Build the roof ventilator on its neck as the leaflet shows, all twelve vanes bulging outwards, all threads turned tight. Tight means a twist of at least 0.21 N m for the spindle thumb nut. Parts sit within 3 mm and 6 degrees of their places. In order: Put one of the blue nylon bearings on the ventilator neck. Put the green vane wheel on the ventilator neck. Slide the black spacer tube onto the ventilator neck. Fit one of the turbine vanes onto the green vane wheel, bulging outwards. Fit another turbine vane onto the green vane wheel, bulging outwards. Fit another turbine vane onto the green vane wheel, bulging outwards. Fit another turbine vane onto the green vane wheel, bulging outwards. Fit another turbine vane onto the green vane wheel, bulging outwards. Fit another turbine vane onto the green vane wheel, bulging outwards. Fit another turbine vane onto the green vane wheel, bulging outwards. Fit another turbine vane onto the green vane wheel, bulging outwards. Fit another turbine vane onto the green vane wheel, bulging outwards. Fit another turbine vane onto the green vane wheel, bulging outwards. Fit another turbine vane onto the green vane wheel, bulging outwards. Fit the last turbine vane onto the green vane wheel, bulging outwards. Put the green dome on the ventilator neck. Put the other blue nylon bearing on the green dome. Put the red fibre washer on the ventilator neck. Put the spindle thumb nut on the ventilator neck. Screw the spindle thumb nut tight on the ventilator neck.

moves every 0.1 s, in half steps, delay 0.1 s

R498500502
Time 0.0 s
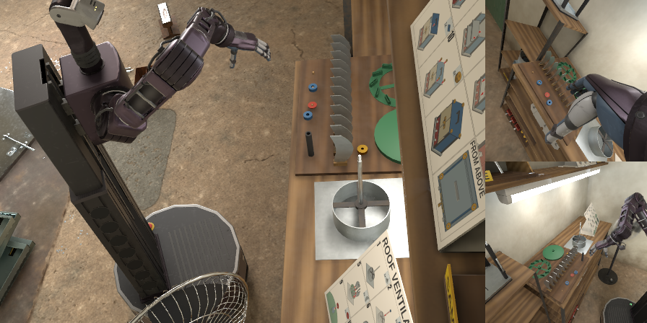C551 R460772553500600500596500529081t513490603i518589604m503590605r489590602l476588586e432705482

Rm500499500
Ri498500500m500484499r500491501l500498501
Ri496500500m500463488r500464495l502480506
Ri496500500m501454468r502447472l505455497
Rm502466464r502459456l506450473
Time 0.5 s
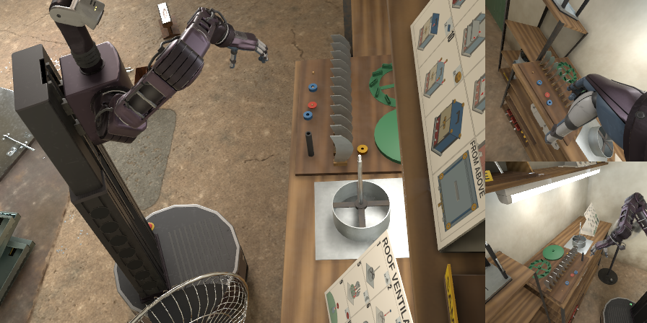C551 R460772553500600500596500529072t513490603i515589604m503560598r489563601l478574591e432705482

Rm501486475r502482464l503470461
Rl502491470
Rm500499494l500500487
Rr500501496
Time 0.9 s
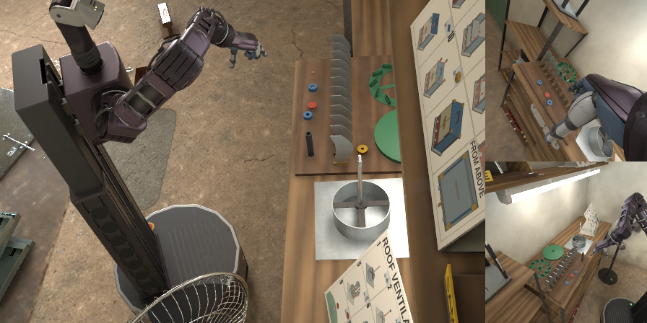C551 R460772553500600500596500529060t513489603i513588604m505537566r491533559l482532553e432705482

R498494502r500501497
R498480502r500500498e500482500
R498462502r500500499e500464500
R498446502e498450498
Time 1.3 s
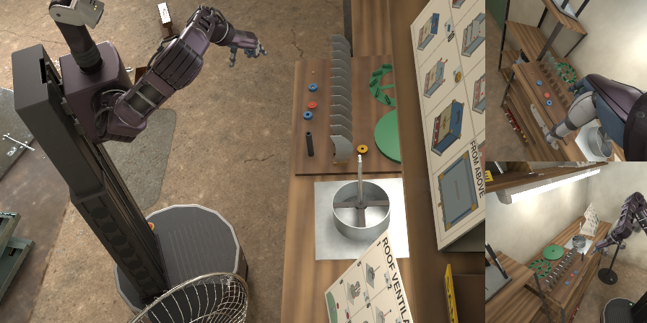C551 R460769553500600500596500529060t513489603i513588604m505536563r492534556l482532551e432705482

R496444502e498450496
R498446502e498452498
R498450500e500454498
R498454502e500454500
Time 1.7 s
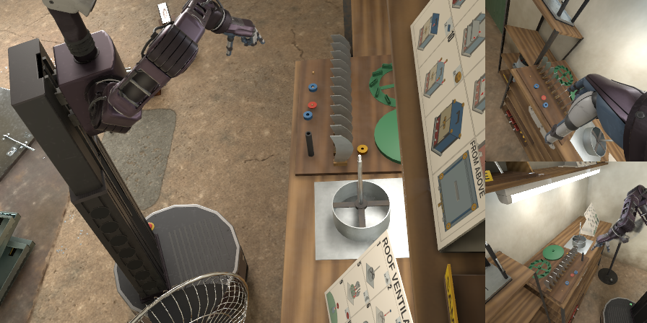C551 R460759553500600500596500529060t513489603i513588604m505536563r492534555l482532551e431695482

R498464502e502456502
R498480502e504470504
hold
hold
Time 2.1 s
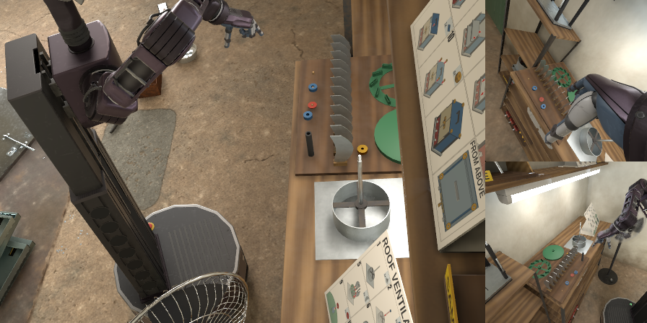C551 R460753553500600500596500529060t513489603i513588604m505536563r492534555l482532551e432687482

hold
hold
hold
B502501499
B509505494
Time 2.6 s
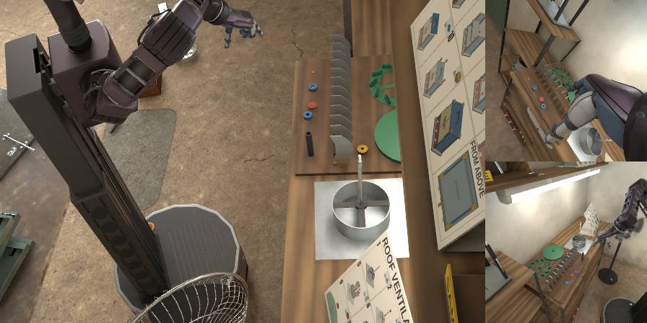C551 R460753553500600500596500529060t513489603i513588604m505536563r492534555l482532551e432687482

B521510486
R503502506 B534515478
B544520471
B552524466
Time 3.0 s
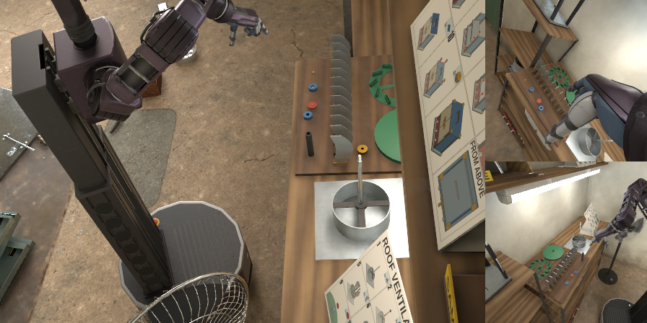C551 R466752554500600500597499525060t513489603i513588604m505536563r492534555l482532551e436687485

B557526462
B560527460
B562528459
B560527460
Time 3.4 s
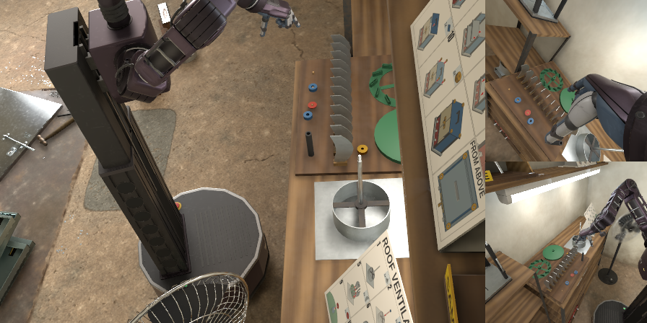C551 R488753559500600500599500515060t513489603i513588604m505536563r492534555l482532551e450687492

B554524464
B547521469
B539518474
B528513481
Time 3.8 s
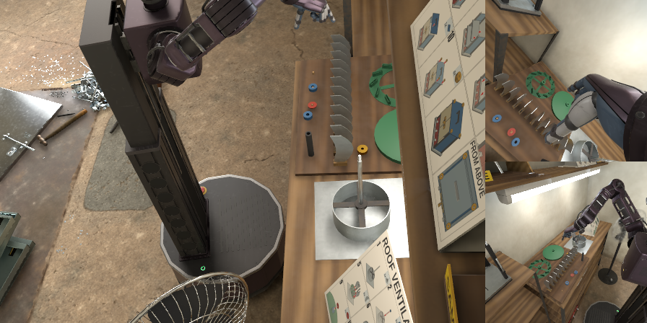C551 R511753560500600500600500505060t513489603i513588604m505536563r492534555l482532551e465687497

B515507490
hold
hold
hold
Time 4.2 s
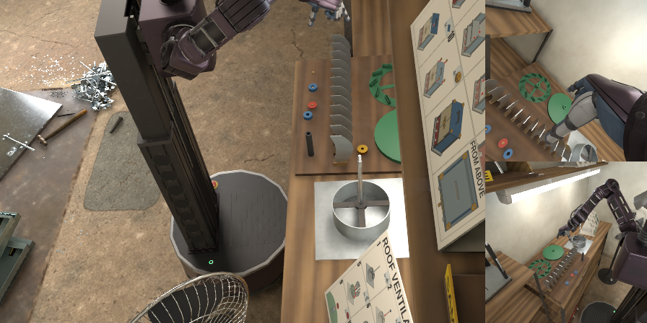C551 R518753560500600500600500501060t513489603i513588604m505536563r492534555l482532551e470687499

hold
hold
hold
hold
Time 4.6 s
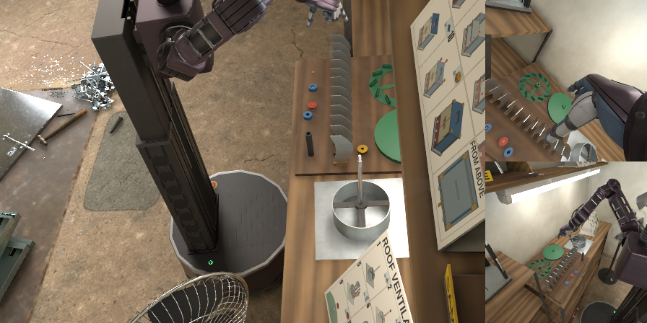C551 R517753559500600500600500501060t513489603i513588604m505536563r492534555l482532551e470687499

hold
hold
R497502503501498502500
R494510507504496505500
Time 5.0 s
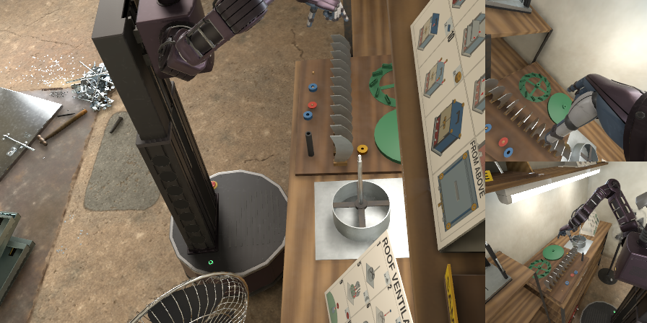C551 R517753559500600500600500501060t513489603i513588604m505536563r492534555l482532551e470687499

R490520506511490511500e514532471
R483528506517484517500e520552452
R477536502525480520500e522574434
R474540499529478521500e518590424
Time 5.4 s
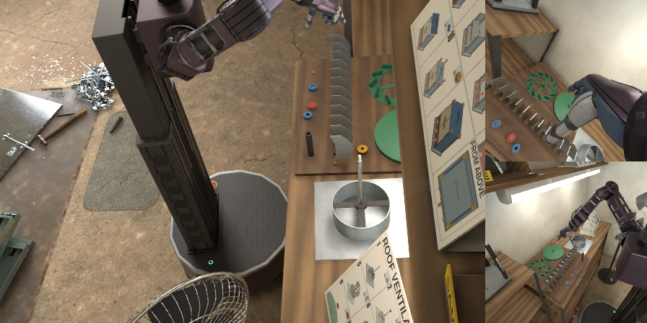C551 R515756560493600506600506507060t513489603i513588604m505536563r492534555l482532551e472692494

R469542493536478520500e509608413
R469540482540478519500e492620407
R473540468541482516500e471624402
R473540453540486510500e449624406
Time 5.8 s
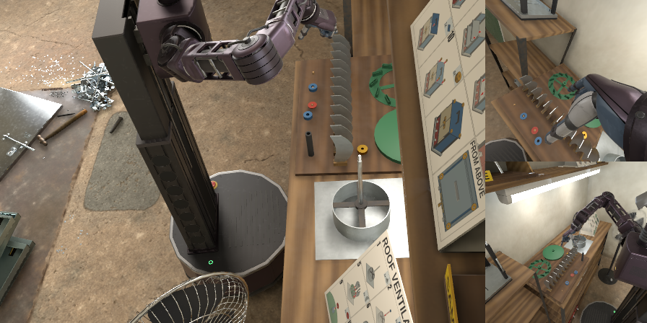C551 R510764559478594526596516524060t513489603i513588604m505536563r492534555l482532551e474711479

R474538439537494503500e428620412
R473538425532500499500e403604415
R473538414524504495500e391582429
R472538410516508492500
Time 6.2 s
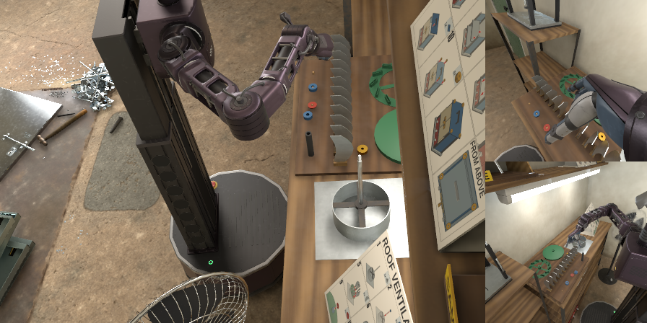C551 R505771549473584546594512533060t513489603i513588604m505536563r492534555l482532551e461734461

R469536409506510489500
R468530416500510489500
R468524422494508490500
R470520434492506490500
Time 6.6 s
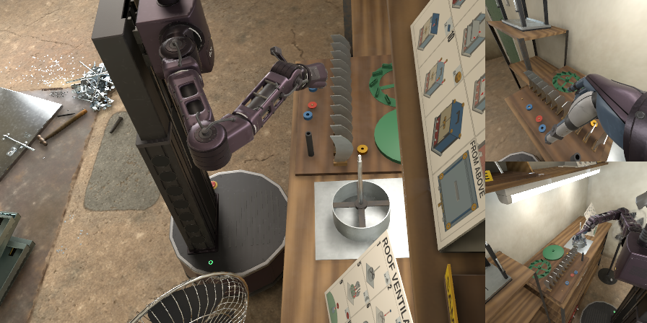C551 R499778531481582553596504528060t513489603i513588604m505536563r492534555l482532551e439741452

R475514447491504493500
R483510466492504497500e453492495
R489504483493502498500
R496502495
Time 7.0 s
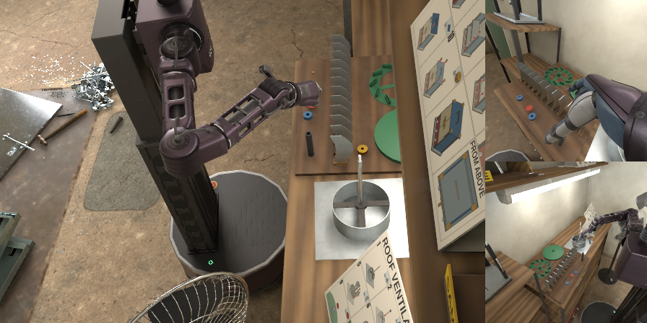C551 R495781520487586550597500525060t513489603i513588604m505536563r492534555l482532551e426740450

R500500500
hold
hold
hold
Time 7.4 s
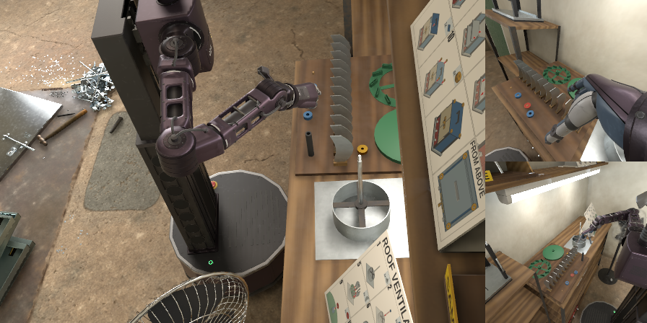C551 R494781519488587548597500525060t513489603i513588604m505536563r492534555l482532551e425740450

hold
hold
R500500506
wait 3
R505506518501496502500t500506501i499493501
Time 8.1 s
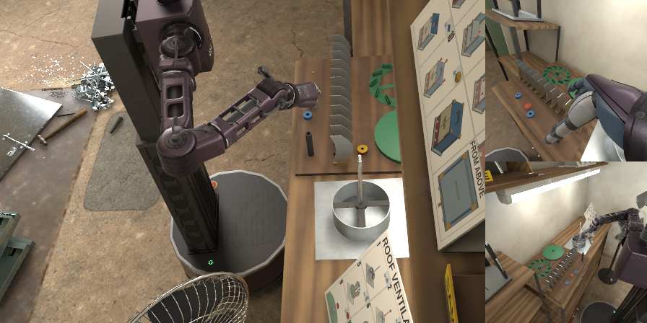C551 R494781519488587548597500525060t513489603i513588604m505536563r492534555l482532551e425740450

R509514535503494503500t500512501i499488501
R511520550503492503500t500515501i500488500
R511524556503492503500t500512500i500493499
R506526555t500510500i500492499
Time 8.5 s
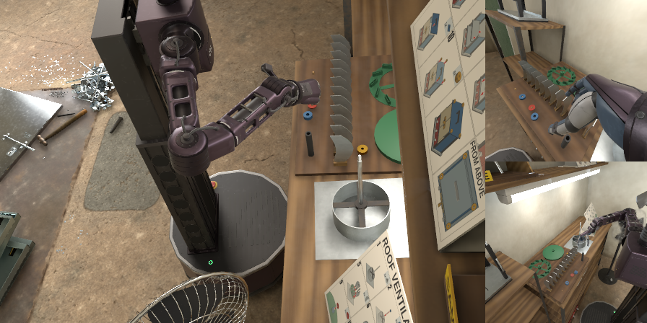C551 R496784525484586549596501528040t513503605i513574606m505536563r492534555l482532551e431740450

R506536555501496502500t500512500i500489500m500500499r500500499l501501499
R505560556t500504500i500496500r500500501
R506588560t500513498i501487498r500500499
R504614554499504498500t500498500i500502500r500500501
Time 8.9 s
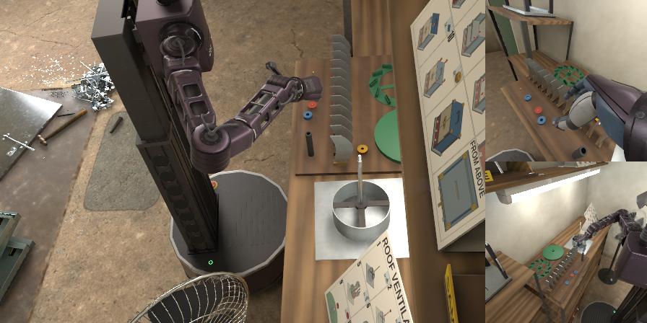C551 R497793536482585549595502531025t513513605i513565605m505536562r492534555l482533550e442743453

R503626546499508496500
R501624536498510494500
R500610532496508495500
R499580524497506497500
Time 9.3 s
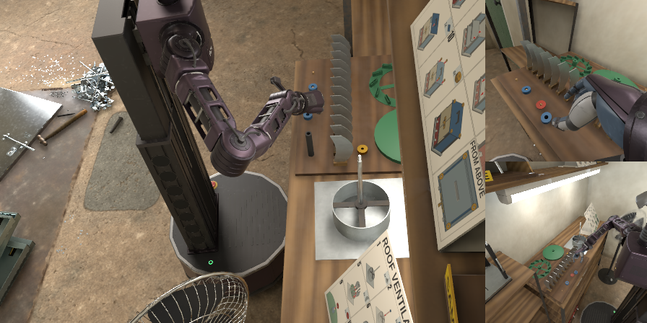C551 R498816544485586549596501527027t513512605i513567605m505536562r492534556l482533550e452756458

R497552520
R498526511
R498512507e504506505
Re503498501
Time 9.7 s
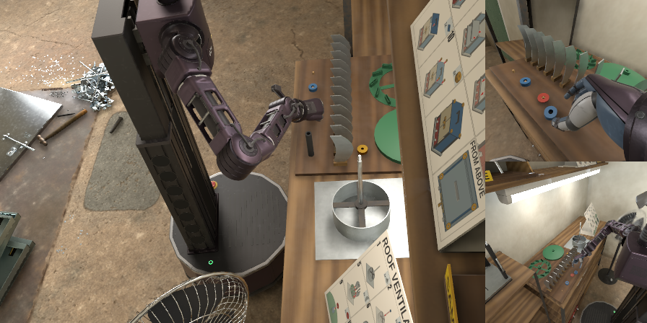C551 R497826547487586549597500525028t513511605i513567605m505536562r492534556l483533550e454765462

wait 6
R498500501
hold
hold
hold
R498510507
R496522512
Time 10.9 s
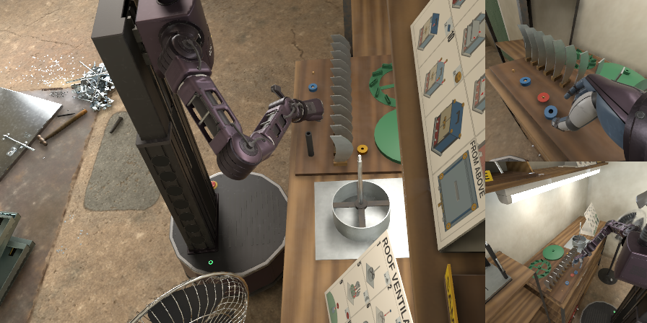C551 R497826547487586549597500525028t513511605i513567605m505536562r492534556l483533550e454765462

R493536522
R492542524t500505500i500495500
R494538524
R496530517t500505500i500495500
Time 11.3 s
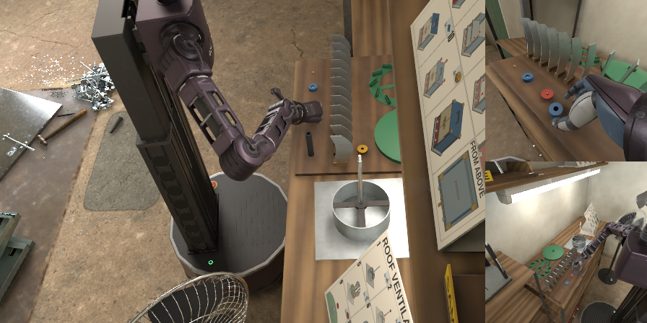C551 R496832550487586549597500525026t513512605i513566605m505536562r492534556l483533550e455770465

R497516510t500505500i500495500
Rt500505500i500495500
Ri500495500
Rt500505500i500494500
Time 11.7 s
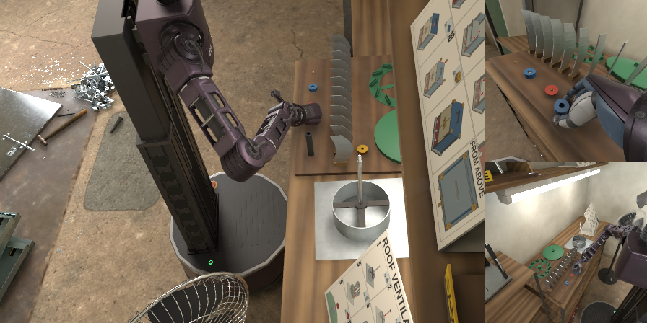C551 R496835552487586549597500525018t513517605i513560606m505536562r492534556l483533550e455774467

Rt500506500i500494500
Rt500507500i500494500
Rt500505499i500498499
Rt500509498i500494498r500500499
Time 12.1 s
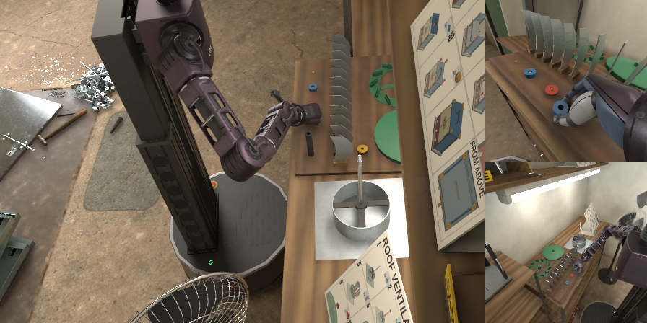C551 R496835552487586549597500525015t513518606i513554606m505536562r492534556l483533550e455773467

Rt501515496i502488496m500500498r500500497l500500498
Rt501520495i502485495
Rm500500497r500500497l500500498
Rt501518495l500500498
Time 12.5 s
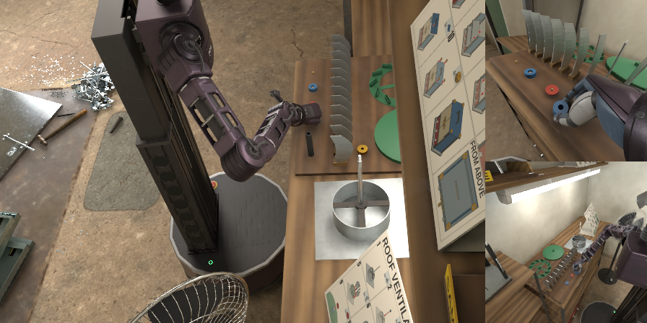C551 R495835552487586549597500525013t513519605i513553605m505536561r492534554l482533548e455774467

Rm500500497r500500498
R501492502r500500498l500500498
R501476497500502500500
R502452482498504501500t500515496i502487496m500500497r500500498l501501498e498460477
R501428457498508505500t500510498i501492498r500500498
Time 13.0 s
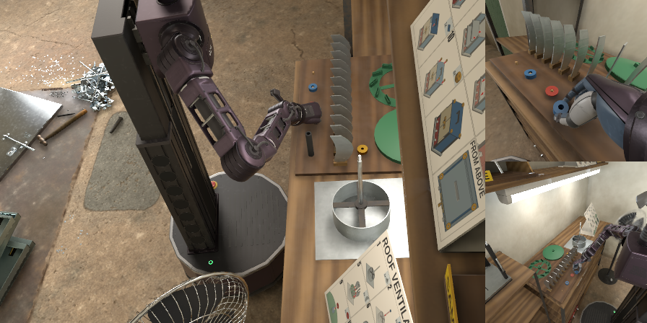C551 R496834552487586549597500525012t513520605i513553605m505536557r492534551l482533545e455773466

R502412433498512507500t500509498i501493498r500501498l500501499
R505402419498516507500i502491498m500501499
R511398412498516505500t501511498i502489497l500500499
R517398412497518503500t501512497i502488496m500501499r500501499
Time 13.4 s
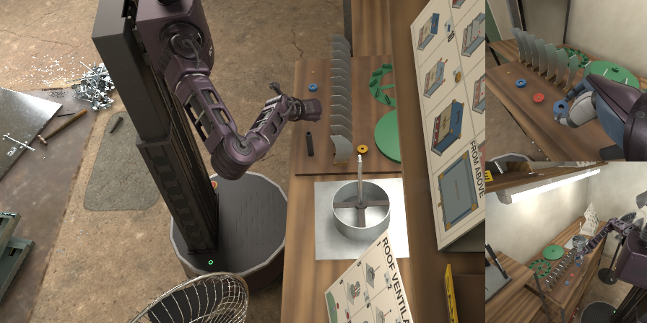C551 R496818541488587549598504517013t512520605i513554606m505537554r492534549l482535544e450759458

R523400414499518503500t502514497i502486496
R527404415500518500500t502515496i502485495
R527410419501518497500t502517495i502484494m500500499r499501499l500501500
R525424430499516498500t502515496i502486495
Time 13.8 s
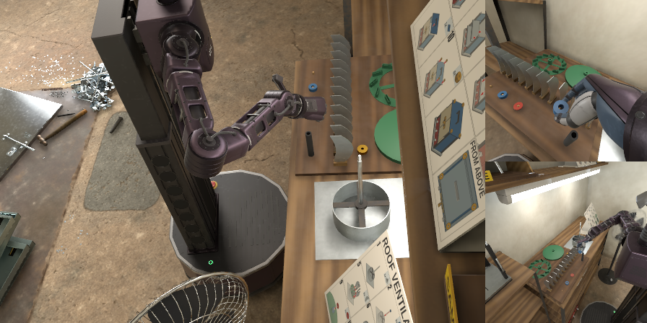C551 R501799523492587549600506506013t512520605i513554606m505538553r492535548l482534543e437745452

R524434439499514498500t502513497i502487496
R524442446499512498500t501509499i501492498
R527440436501514497500t501508499m500500501
R529432420501516497500r500500501l500499501
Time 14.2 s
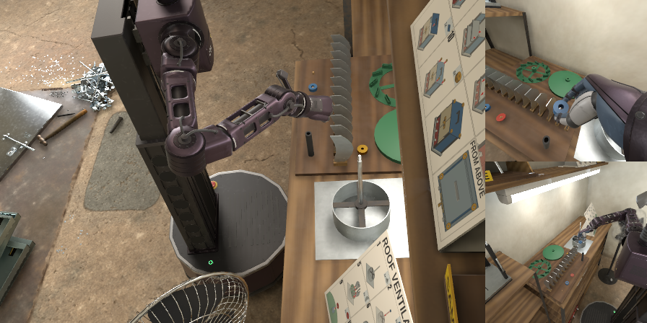C551 R506786510499587549600504496013t513520605i513554606m505538553r491536547l482535543e429740450

R533428403501518497500t501509498m500500502
R537430391499518496500
R537442385499516496500
R539456378499514496500l501500500
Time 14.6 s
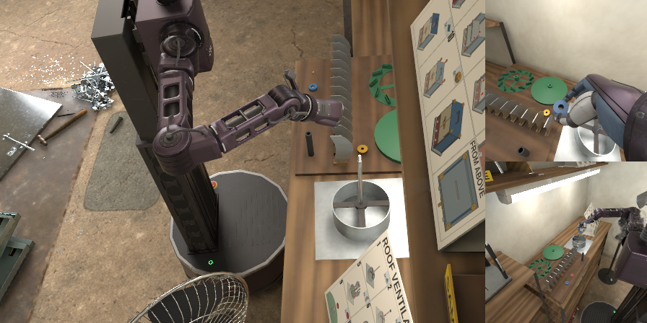C551 R512773493506587550599502485013t513520605i513554606m505537554r491536548l481535544e424738450

R537474374499512498500
R535490373499510498500t501510498i501490497
R531498381499508498500t501512497i501489496m500500499
R526504400499508498500t502513497i502487496r500500499l500500499
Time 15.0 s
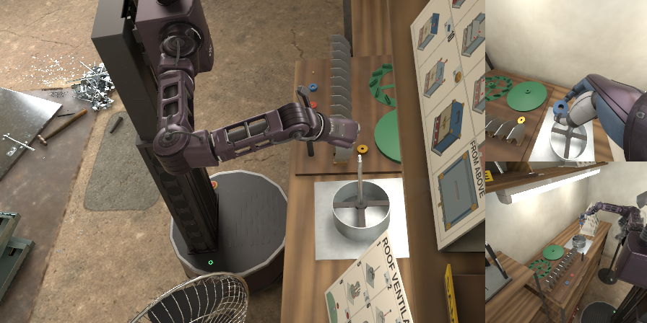C551 R519766468511586549597501477013t513520605i513554606m505537555r491536548l482535544e425738450

R519506428t502515496i502486496
R512510459t502516496i503485495m500500499
R506510483498502501500t501517495i502484494
Rt501514496i502486495r500501499
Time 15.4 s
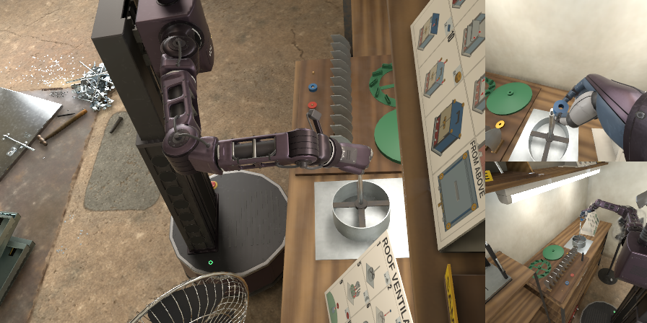C551 R523767453513586549596500474013t513521605i513554606m505537553r491536547l482535543e430738450

R500502500t501509498i501491498l500501500
Rt501508498i501492498r500500501
Rm500500501l501500501
R499500503
